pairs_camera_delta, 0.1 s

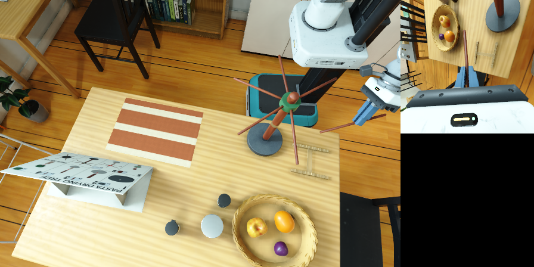R 499 -42 703, -23 74 63, 4 -64 77, 7. Base. Camera 1719, -2 -38 -93

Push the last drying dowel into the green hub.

position x=-17 y=-12 z=-7 rotation rx=+3.5 ry=+0.8 rz=+9.9 grip=-7
